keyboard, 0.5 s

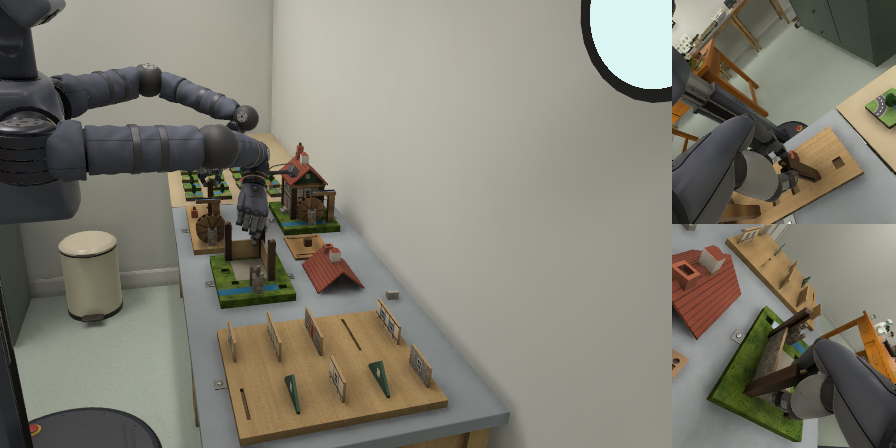R -169 577 1240, -14 98 -12, 25 -8 -96, 0, tips 14 39 125, 16 54 126, 7 44 68, -10 41 61, -21 40 55. L -340 534 1528, 0 100 1, 96 0 30, 4, tips 16 -33 124, 16 -60 126, 6 -44 69, -10 -41 61, -22 -40 55. Base. Camera 1499, 2 39 92, 100 -6 0

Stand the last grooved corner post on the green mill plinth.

R> f2 thumb 1 -2 1 index 0 2 1 L> x4
